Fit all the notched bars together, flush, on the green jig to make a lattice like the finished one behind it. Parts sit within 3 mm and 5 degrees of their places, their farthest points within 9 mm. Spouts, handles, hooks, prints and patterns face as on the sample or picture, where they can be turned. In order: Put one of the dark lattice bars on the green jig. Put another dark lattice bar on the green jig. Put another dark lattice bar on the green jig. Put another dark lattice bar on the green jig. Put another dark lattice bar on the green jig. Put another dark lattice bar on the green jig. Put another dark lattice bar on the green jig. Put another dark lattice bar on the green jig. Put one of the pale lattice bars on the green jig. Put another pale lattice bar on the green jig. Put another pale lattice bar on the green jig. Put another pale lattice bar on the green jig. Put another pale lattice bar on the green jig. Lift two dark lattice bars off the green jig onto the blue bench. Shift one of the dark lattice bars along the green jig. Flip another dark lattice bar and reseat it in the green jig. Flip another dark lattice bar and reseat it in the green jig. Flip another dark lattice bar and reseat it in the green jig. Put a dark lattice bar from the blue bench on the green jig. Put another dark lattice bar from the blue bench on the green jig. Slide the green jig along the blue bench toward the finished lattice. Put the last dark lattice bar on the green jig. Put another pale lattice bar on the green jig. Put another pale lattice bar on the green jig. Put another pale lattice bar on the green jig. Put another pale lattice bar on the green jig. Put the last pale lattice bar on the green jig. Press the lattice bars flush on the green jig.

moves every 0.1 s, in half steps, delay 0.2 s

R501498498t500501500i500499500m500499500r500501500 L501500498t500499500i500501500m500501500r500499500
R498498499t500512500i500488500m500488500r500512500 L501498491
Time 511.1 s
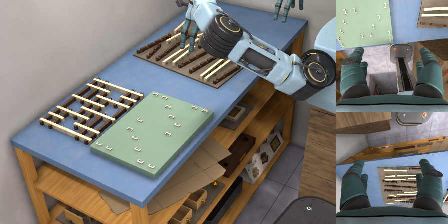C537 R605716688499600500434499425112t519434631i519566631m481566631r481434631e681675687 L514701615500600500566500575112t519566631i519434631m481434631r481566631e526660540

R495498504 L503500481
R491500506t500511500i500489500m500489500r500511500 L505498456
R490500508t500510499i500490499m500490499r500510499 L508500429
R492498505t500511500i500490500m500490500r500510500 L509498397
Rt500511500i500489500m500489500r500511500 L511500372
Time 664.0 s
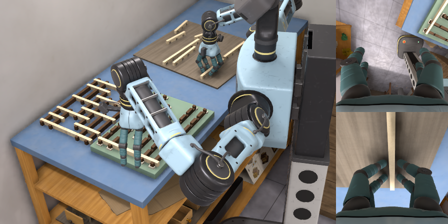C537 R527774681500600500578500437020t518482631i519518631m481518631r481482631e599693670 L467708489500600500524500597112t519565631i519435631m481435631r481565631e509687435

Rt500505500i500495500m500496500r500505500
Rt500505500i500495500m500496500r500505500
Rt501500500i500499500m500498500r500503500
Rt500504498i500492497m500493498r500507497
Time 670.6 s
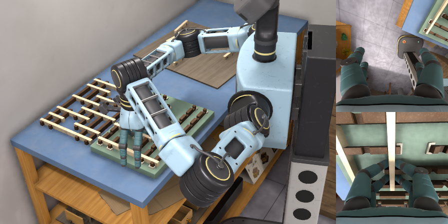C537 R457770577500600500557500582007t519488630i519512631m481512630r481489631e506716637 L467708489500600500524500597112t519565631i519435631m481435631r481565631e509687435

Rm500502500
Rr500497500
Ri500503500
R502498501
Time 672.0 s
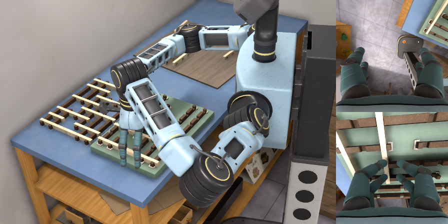C537 R461763582500600500562500579019t519483631i519518631m481517631r481482631e508713642 L467708489500600500524500597112t519565631i519435631m481435631r481565631e509687435

R598498617499544497500
R603500621499544497500
R605500622501544498500
R605500622501544498500
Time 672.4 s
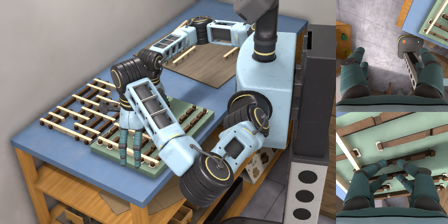C537 R473763598499600500577501564019t519482631i519518631m481518631r481482631e520714658 L467708489500600500524500597112t519565631i519435631m481435631r481565631e509687435

R605500622501546498500
R604500619501546498500
R606500620501546498500
R607500618501544498500
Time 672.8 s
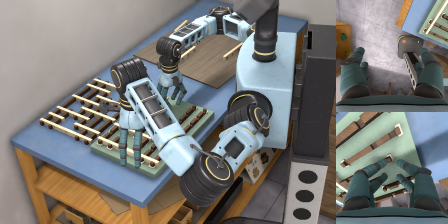C537 R489763616499600500590501544019t519482631i519518631m481518631r481482631e542712672 L467708489500600500524500597112t519565631i519435631m481435631r481565631e509687435

R607500618499544497500
R607500618499544497500
R607500618501546498500
R607498618501546498500e661440453
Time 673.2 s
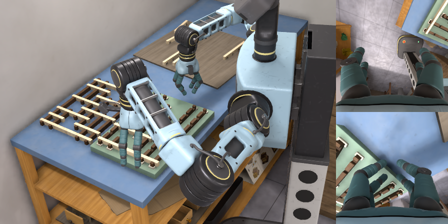C537 R505763635499600500598501522019t519482631i519518631m481518631r481482631e569705678 L467708489500600500524500597112t519565631i519435631m481435631r481565631e509687435

R608498617501546498500
R608498614501544498500
R608500614501544498500
R609500615501544498500e598464425
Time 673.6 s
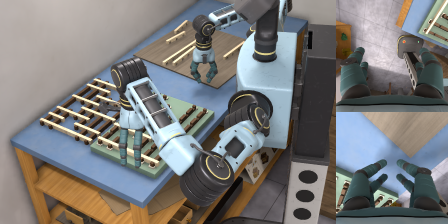C537 R522763653499600500600501497019t519482631i519518631m481518631r481482631e595695672 L467708489500600500524500597112t519565631i519435631m481435631r481565631e509687435

R610498613501544498500e581472429
R612498614503544499500e566480433
R611498612503544499500e554484442
R611500612503546499500e540490452
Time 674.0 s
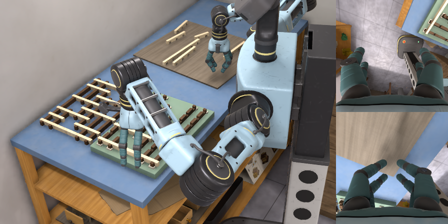C537 R538763671500600499596500474019t519482631i519518631m481518631r481482631e612689661 L467708489500600500524500597112t519565631i519435631m481435631r481565631e509687435

R607500607501544498500e531494463
R601502602501544498500e521498475
R589508588501538498500
R574514574501534498500
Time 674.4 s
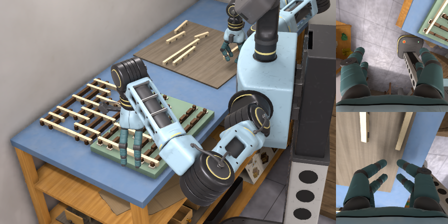C537 R555763688499600500587501451019t519482631i519518631m481518631r481482631e619687652 L467708489500600500524500597112t519565631i519435631m481435631r481565631e509687435

R555520554501526498500
R539518539501520498500
R524514525
R515508514503506499500
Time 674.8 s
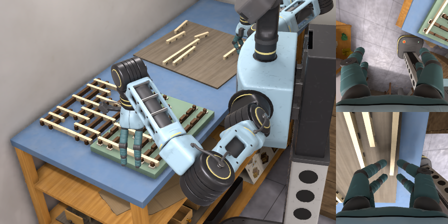C537 R568764700499600499576500435019t519482631i519518631m481518631r481482631e621687650 L467708489500600500524500597112t519565631i519435631m481435631r481565631e509687435

hold
hold
hold
hold
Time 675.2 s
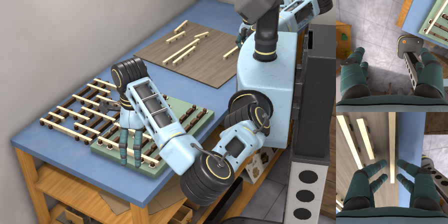C537 R571766704500600500573500431019t519482631i519518631m481518631r481482631e620687651 L467708489500600500524500597112t519565631i519435631m481435631r481565631e509687435

hold
hold
R498500496
hold
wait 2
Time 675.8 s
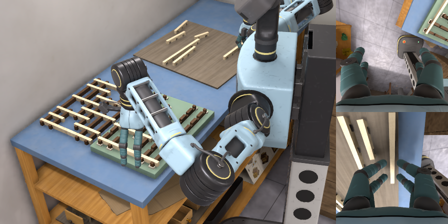C537 R571766704500600501573500431019t519482631i519518631m481518631r481482631e621687651 L467708489500600500524500597112t519565631i519435631m481435631r481565631e509687435

hold
R502510497
R500522496497502501500
R500532496
R499534497
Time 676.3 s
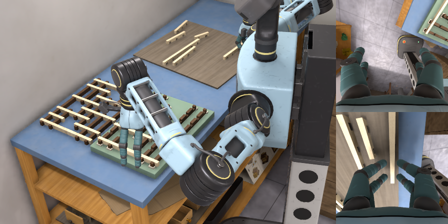C537 R571767703500600501573500431019t519482631i519518631m481518631r481482631e620687651 L467708489500600500524500597112t519565631i519435631m481435631r481565631e509687435

R501530498500500500500e498514506
R501522498e501512503
R501514498e498506503
Re499502502
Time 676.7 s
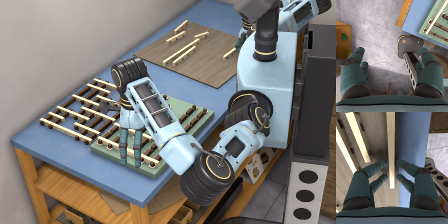C537 R571772703500600499572500431019t519482631i519518631m481518631r481482631e620688652 L467708489500600500524500597112t519565631i519435631m481435631r481565631e509687435

hold
Rt500506500i500495500m500495500r500506500
hold
Ri500495500m500495500r500506500
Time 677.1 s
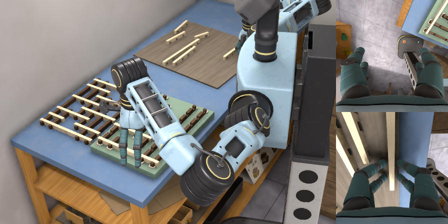C537 R571774703500600500572500431019t519482631i519517631m481518631r481482631e620689653 L467708489500600500524500597112t519565631i519435631m481435631r481565631e509687435

Rt500506500i500495500m500495500r500506500
Rt500501500i500499500m500494500r500506500
Rt500503498i500495498m500495498r500505498
Rt500507496i500487494m500488494r500512494
Rt500512494i500481490m500482490r500518490
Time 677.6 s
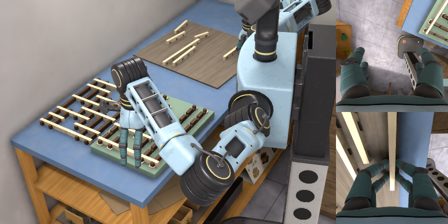C537 R571774703500600500572500431009t519488632i519513632m481513632r481488632e620689653 L467708489500600500524500597112t519565631i519435631m481435631r481565631e509687435

R500498500t500513494i500480490m500481490r500520490
R500490500t500512495i500481491
R500478500r500519491
R499460497
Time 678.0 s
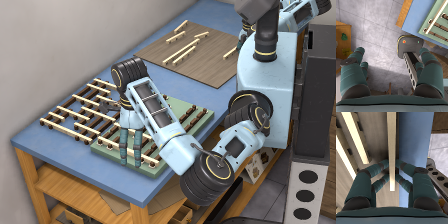C537 R571774703500600500572500431006t519489630i519512631m481512631r481489631e620689653 L467708489500600500524500597112t519565631i519435631m481435631r481565631e509687435

R494444491500496500500
R482438476500488500500
R465440461500480500500
R444456438500468500500e505494492
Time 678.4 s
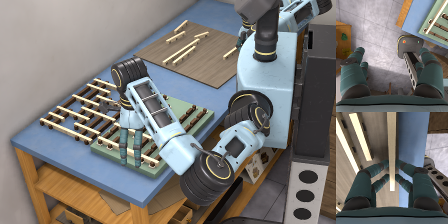C537 R570769703500600500573500431006t519489630i519512631m481512631r481489631e620688651 L467708489500600500524500597112t519565631i519435631m481435631r481565631e509687435

R428470420500460500500e500498500
R411484402500454500500e489502514
R402492394500452500500e481504526
R396498388499450502500e472506537
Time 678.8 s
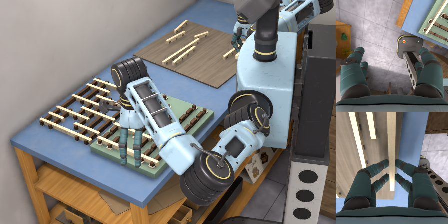C537 R563761695500600500582500442006t519489630i519512631m481512631r481489631e621686650 L467708489500600500524500597112t519565631i519435631m481435631r481565631e509687435

R395500385499450502500e460512548
R394500384497450501500e444518562
R395500383497450501500e431526570
R393500382497450501500
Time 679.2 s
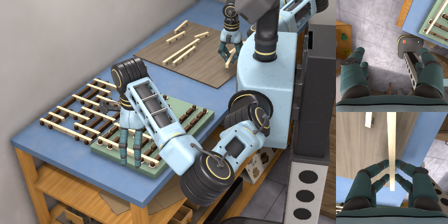C537 R547760679500600501594500465006t519489630i519512631m481512631r481489631e617687655 L467708489500600500524500597112t519565631i519435631m481435631r481565631e509687435

R392498383499450502500
R392498383499450502500
R395498383499450502500
R395500383499448502500
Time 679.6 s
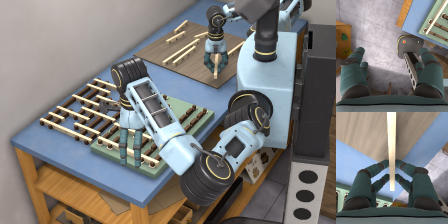C537 R530760661501600500600499491006t519489630i519512631m481512631r481489631e605691666 L467708489500600500524500597112t519565631i519435631m481435631r481565631e509687435

R395500383499448502500
R395498383498450503500
R395498383498450503500
R395498383499450502500
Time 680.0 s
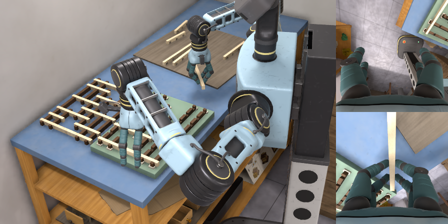C537 R514760643501600501598499519006t519489630i519512631m481512631r481489631e581700677 L467708489500600500524500597112t519565631i519435631m481435631r481565631e509687435

R395498383499450502500e325548466
R395498383499450502500
R395498385499450502500
R399498390499450502500
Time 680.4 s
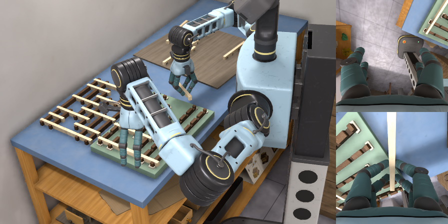C537 R497760626501600500589499545006t519489630i519512631m481512631r481489631e553710676 L467708489500600500524500597112t519565631i519435631m481435631r481565631e509687435

R407500397499450502500
R420506410501454503500
R431512425501458503500
R448516443501468503500
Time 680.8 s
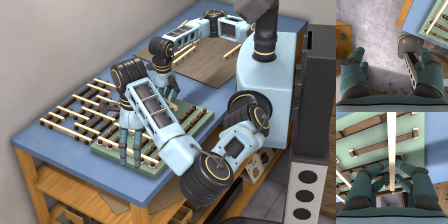C537 R480760608501600500574499567006t519489630i519512631m481512631r481489631e530714665 L467708489500600500524500597112t519565631i519435631m481435631r481565631e509687435

R464516460499476502500
R476512478498486503500
R488508490498492503500
R495504497499496502500
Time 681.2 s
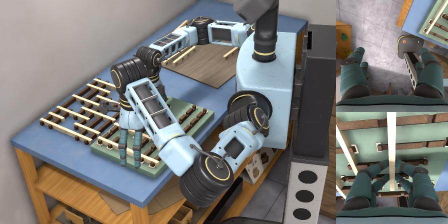C537 R471762598501600501560499580006t519489630i519512631m481512631r481489631e519715656 L467708489500600500524500597112t519565631i519435631m481435631r481565631e509687435

hold
R502500501
hold
hold
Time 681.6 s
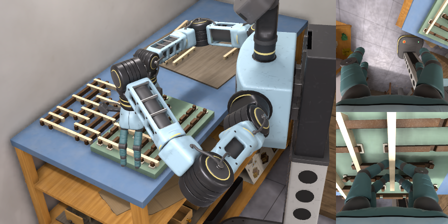C537 R469763596500600500557500582006t519489630i519512631m481512631r481489631e518716654 L467708489500600500524500597112t519565631i519435631m481435631r481565631e509687435

hold
hold
R502498504
R504498505
hold
R503500502t500511496m500481491r500519490
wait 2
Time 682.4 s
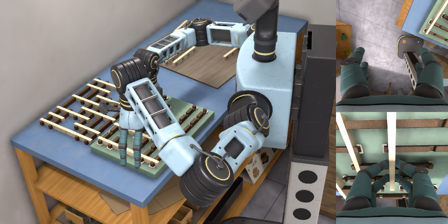C537 R469763596500600500557500582006t519489630i519512631m481512631r481489631e518715655 L467708489500600500524500597112t519565631i519435631m481435631r481565631e509687435

R504502498t500517492i500473485m500473484r500528483
R508504495500498500500t500522488i500467479m500466478r500534477
R508506495i500466478m500466477r500534476
R507508497t500522488r500534476
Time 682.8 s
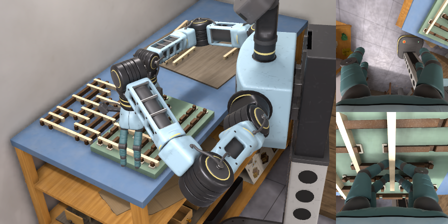C537 R469763596500600500557500582006t519489631i519511631m481512631r481490631e518716655 L467708489500600500524500597112t519565631i519435631m481435631r481565631e509687435

R503510499
R502512501
R502512501
R502512501
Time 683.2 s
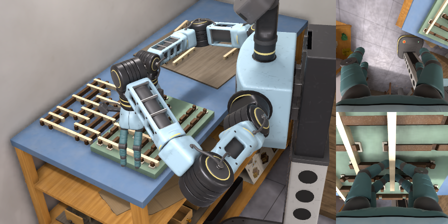C537 R470765596500600500556500583005t519490630i519511630m481511630r481490631e518716655 L467708489500600500524500597112t519565631i519435631m481435631r481565631e509687435

R502512501
R502514501
R502516501
R502518501
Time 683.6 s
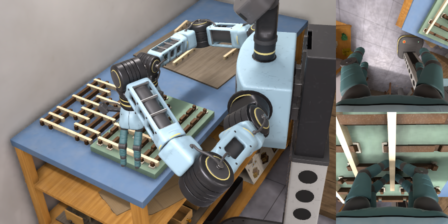C537 R470767596500600500556500583005t519490630i519511630m481511630r481490631e518717655 L467708489500600500524500597112t519565631i519435631m481435631r481565631e509687435

R502518501
R503518502t500517491i500473484m500473484r500527483
R503510502t500506498i500490496m500490496r500510496
R503504502t500499500i500501500m500501500r500499500
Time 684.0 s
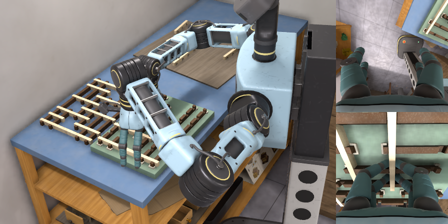C537 R470769596500600500556500583005t519490630i519511630m481511630r481490631e518718654 L467708489500600500524500597112t519565631i519435631m481435631r481565631e509687435

Rt500497500i500503500m500503500r500497500
R502502501t500495500i500505500m500505500r500495500
hold
Rt500497500i500504500m500504500
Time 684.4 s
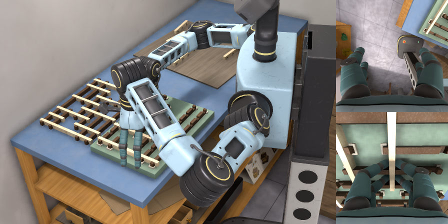C537 R470770596500600500556500583009t519488631i519513631m481513631r481488631e518718654 L467708489500600500524500597112t519565631i519435631m481435631r481565631e509687435

Ri500504500r500497500
Rt500498500m500503500
hold
R503494502i500502501m500503501r500498500
R503484502m500502501
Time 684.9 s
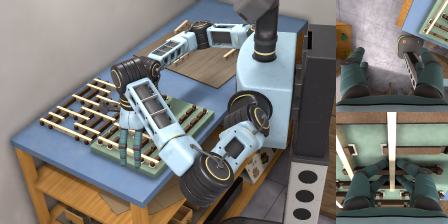C537 R470770596500600500556500583017t519484630i519517630m481517630r481484630e518718654 L467708489500600500524500597112t519565631i519435631m481435631r481565631e509687435

R503470502i500501501m500501501
R504460505500502500500i500499500m500499500
R506462516500510500500i500499500m500499500r500500501
R510470533500518500500t500499501r500499501
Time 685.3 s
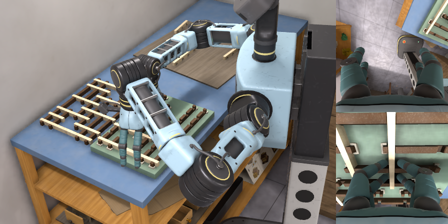C537 R470768596500600500556500583020t519483630i519519631m481519631r481483630e518718655 L467708489500600500524500597112t519565631i519435631m481435631r481565631e509687435

R517482558500528500500t500502500i500495499m500495499r500504499
R523492583500536500500t500502500i500497500m500497500r500502500
R529496607500544500500t500504499i500493498m500493498r500507498
R533498623500548500500t500499500i500501500m500501500r500499500
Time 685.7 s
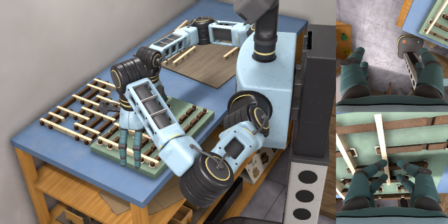C537 R471763601500600500564500577017t519483631i519516631m481516631r481483631e520716657 L467708489500600500524500597112t519565631i519435631m481435631r481565631e509687435

R535500631500550500500t500504499i500494498m500494498r500506498
R536500637500552500500t500499501i500502501m500502501r500498501
R537500638501552498500
R536500640501552498500
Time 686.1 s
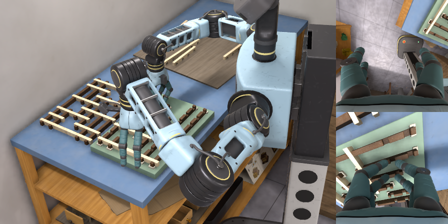C537 R476763620500600499581501558011t519486630i519513630m481513630r481487630e533714667 L467708489500600500524500597112t519565631i519435631m481435631r481565631e509687435

R537498638501552498500
R538500641500552500500
R538498641502552501500
R536500640502552501500
